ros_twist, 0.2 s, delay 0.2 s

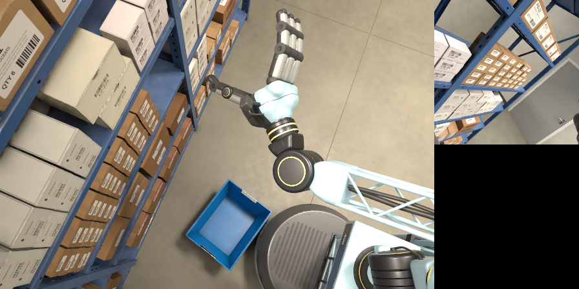R 633 -288 1540, 68 -73 -4, -55 -54 64, 152, tips 0 -109 165, 30 107 168, 0 107 168, -30 107 168. Camera 547 90 2203, 10 -24 -97, -92 -39 1

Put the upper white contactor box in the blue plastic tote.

twist: {linear: {x: 0.082, y: 0.068, z: -0.041}, angular: {x: -0.24, y: 0.42, z: 0.47}}
gripper: {position: 0.152}
thumb: {thumb_x: 0.000, thumb_y: 0.000, thumb_z: 0.000}
index: {index_x: 0.000, index_y: 0.000, index_z: 0.000}
middle: {middle_x: 0.000, middle_y: 0.000, middle_z: 0.000}
ring: {ring_x: 0.000, ring_y: 0.000, ring_z: 0.000}
